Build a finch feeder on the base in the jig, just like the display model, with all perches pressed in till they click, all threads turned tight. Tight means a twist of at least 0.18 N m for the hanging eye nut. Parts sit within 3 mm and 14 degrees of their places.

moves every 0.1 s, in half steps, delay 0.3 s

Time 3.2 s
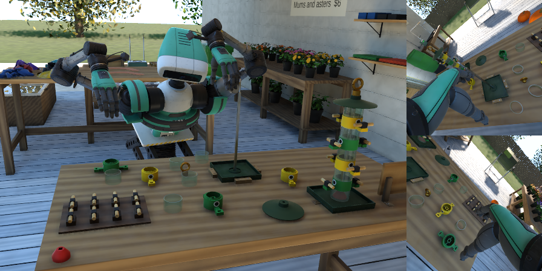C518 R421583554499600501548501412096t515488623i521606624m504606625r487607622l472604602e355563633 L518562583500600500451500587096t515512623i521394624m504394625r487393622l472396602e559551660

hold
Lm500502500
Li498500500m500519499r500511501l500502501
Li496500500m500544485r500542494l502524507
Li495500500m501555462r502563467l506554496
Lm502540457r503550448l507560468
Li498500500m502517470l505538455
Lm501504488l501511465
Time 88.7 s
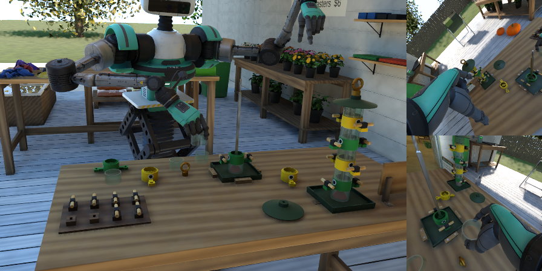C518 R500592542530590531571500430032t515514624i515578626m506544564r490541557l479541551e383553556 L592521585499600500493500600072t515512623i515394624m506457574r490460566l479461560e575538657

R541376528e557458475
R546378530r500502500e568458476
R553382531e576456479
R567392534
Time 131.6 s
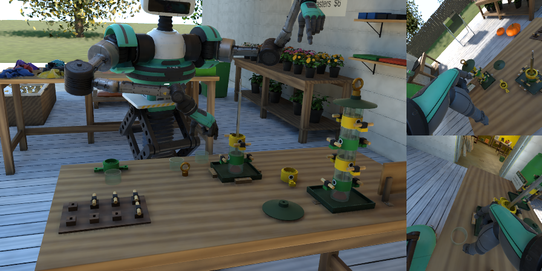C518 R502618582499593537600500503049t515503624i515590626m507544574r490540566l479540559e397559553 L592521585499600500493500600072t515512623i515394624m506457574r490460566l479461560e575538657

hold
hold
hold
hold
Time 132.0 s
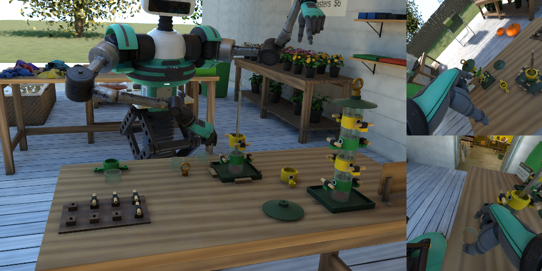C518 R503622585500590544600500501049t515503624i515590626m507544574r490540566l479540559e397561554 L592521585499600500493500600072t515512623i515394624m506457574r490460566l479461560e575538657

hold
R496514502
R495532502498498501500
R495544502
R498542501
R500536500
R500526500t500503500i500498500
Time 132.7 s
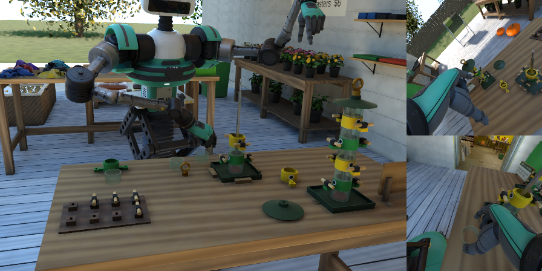C518 R502626586499590543600500501049t515503624i515590626m507544574r490540566l479540559e397563554 L592521585499600500493500600072t515512623i515394624m506457574r490460566l479461560e575538657

R500514500t500505500i500496500
Rt500505500i500496500
R500500500t500505500i500496500
Rt500505500i500496500
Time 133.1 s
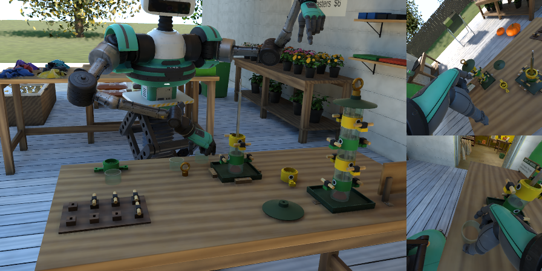C518 R502633586499590543600501502047t515505624i515589626m507544574r490540566l479540559e398565555 L592521585499600500493500600072t515512623i515394624m506457574r490460566l479461560e575538657

Rt500504500i500496500
Rt500504500i500496500
Rt500503500i500495500
Rt500503500i499495500
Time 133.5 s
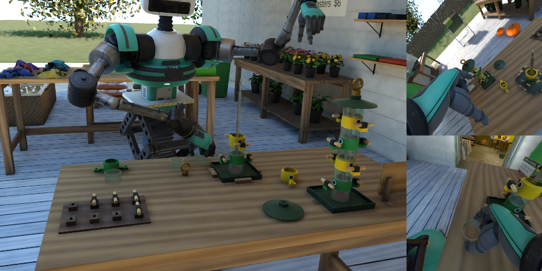C518 R502633586499590543600500502038t515511624i515584626m507544574r490540566l479540559e398565555 L592521585499600500493500600072t515512623i515394624m506457574r490460566l479461560e575538657

Rt500499500i499500500
Rt500505500i500495500m500500499
Rt501511499i502490499m500500497r500500497l500500497
R500496500t501515498i502486498
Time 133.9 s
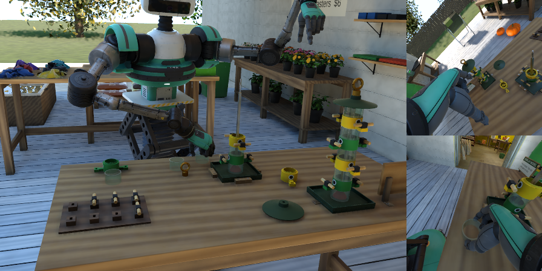C518 R502633586499590543600500502034t515513624i515580626m507544574r490540566l479540559e398565555 L592521585499600500493500600072t515512623i515394624m506457574r490460566l479461560e575538657

R499476498m500500497r500500497
R497452493t501516498i501485498m500500497r500500497l501501498e490474493
R493422479m500500497l501501498e483460490
R490400467m500500497r500500497l501501498e478454490
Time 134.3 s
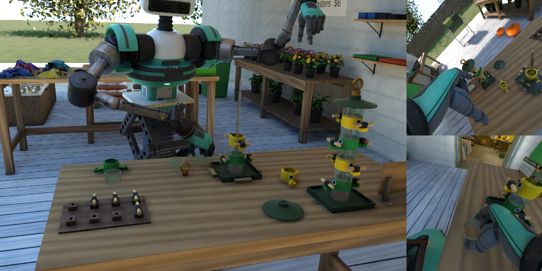C518 R502632586499590543600500502032t515515624i516579626m507544571r490540563l479540557e398565555 L592521585499600500493500600072t515512623i515394624m506457574r490460566l479461560e575538657

R493386459m500500497r500501497l500500498e478454490
R495382454e485456491
R501380453m500500497r500501497l500500498e496460491
R507378456e504458489
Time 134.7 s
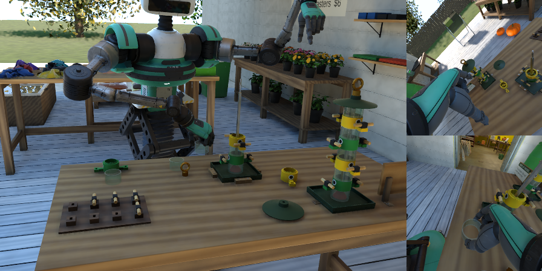C518 R500615581499590543600500501032t515515624i516579626m507544567r490540560l479541554e394556553 L592521585499600500493500600072t515512623i515394624m506457574r490460566l479461560e575538658

R514378457e517458488
R519378459m500501498r500501499l500501499e525460487
R526380460e537460486
R534382463e551460486
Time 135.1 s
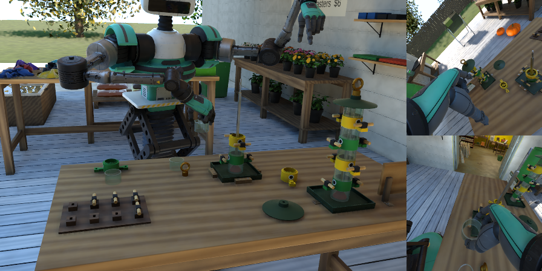C518 R501591571499590543600500501032t515515624i516579626m507544564r490541557l478541552e394547551 L592521585499600500493500600072t515512623i515394624m506457574r490460566l479461560e575538657

R543380468e561456489
R551384473e568454492
R563392479e585452495
R574400485e593450503
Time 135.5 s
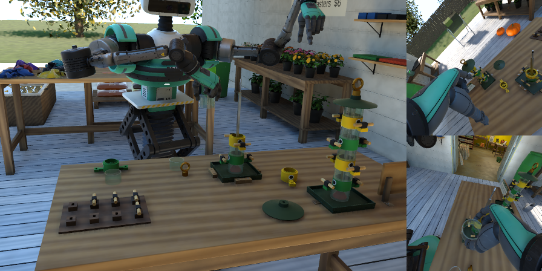C518 R507566563499590543600500501032t515515624i516579626m507545563r490542556l478542551e404539548 L592521585499600500493500600072t515512623i515394624m506457574r490460566l479461560e575538657

R583420494e594454511
R583444500
R565482504
R544514505
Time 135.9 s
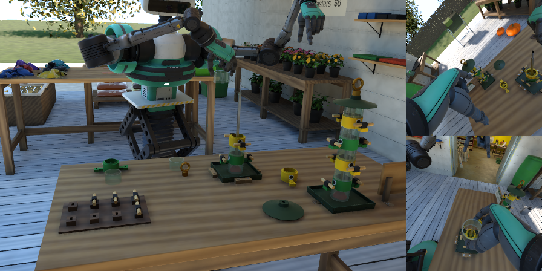C518 R521544558499590543600501502032t515515624i516579626m507545563r490542556l478542551e422529549 L592521585500600500493500600072t515512623i515394624m506457574r490460566l479461560e575538657

R521552502
R506580499
R499604498e479548492
R497614499e477550493
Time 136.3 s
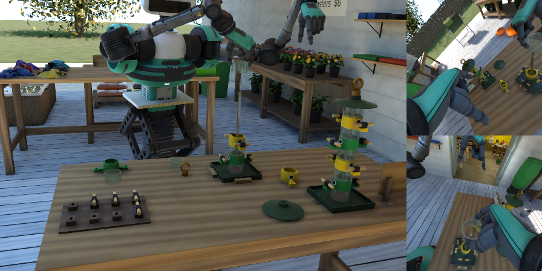C518 R533542559499590543600501502032t515515624i516579626m507545563r490542556l478542551e432528551 L592521585499600500493500600072t515512623i515394624m506457574r490460566l479461560e575538657

R499620498e481552495
R500620500e487556499
R500614500e490552502
R500606500e493546505
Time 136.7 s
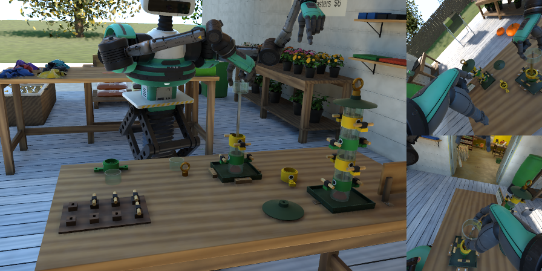C518 R533563559499590543600501501032t515515624i516579626m507545563r490542556l478542551e428539549 L592521585499600500493500600072t515512623i515394624m506457574r490460566l479461560e575538657

R498584501
R500556500
R500530500
hold
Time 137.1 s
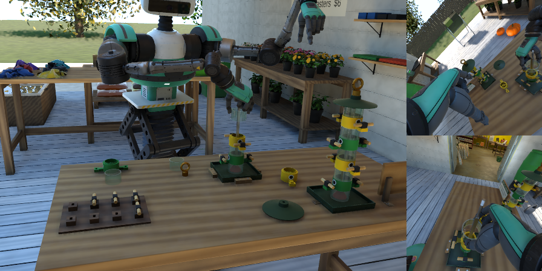C518 R533587559499590543600501501032t515515624i516579626m507545563r490542556l478542551e427548550 L592521585499600500493500600072t515512623i515394624m506457574r490460566l479461560e575538657

hold
hold
hold
hold
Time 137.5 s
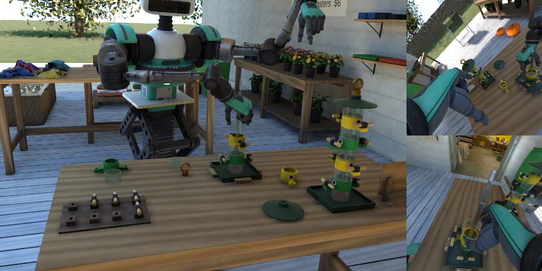C518 R533592559499590543600501501032t515515624i516579626m507545563r490542556l478542551e427550550 L592521585499600500493500600072t515512623i515394624m506457574r490460566l479461560e575538657

hold
R498512501
R496524502
R498528501
R500520500
R500512500
hold
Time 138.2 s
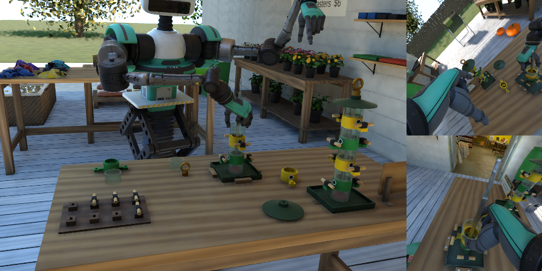C518 R533596559499590543600500501032t515515624i516579626m507545563r490542556l478542551e427552551 L592521585499600500493500600072t515512623i515394624m506457574r490460566l479461560e575538658

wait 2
Rt500508499i500492499
Rt499500500i500499500
Rt500499500i500501500
Rt500499500i500502500
Rt500498500i500502500
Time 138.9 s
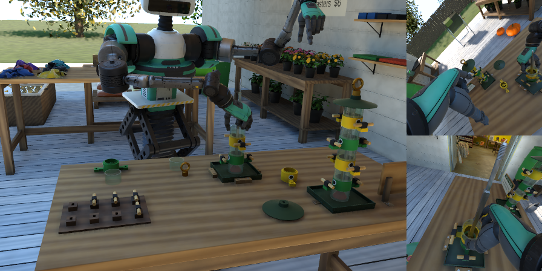C518 R533597559499590543600501501034t515514624i515580626m507545563r490542556l478542551e427553551 L592521585499600500493500600072t515512623i515394624m506457574r490460566l479461560e575538657

Rt500497500i500502500
Rt500492500i500507500m500499504r500499504l500499501
Rt500494500i500506500m500499506l501497503
Rm500500507r500497504l501498505
Rm500500506r500499505
R500488496t500496500i500504500m500500505l500500502
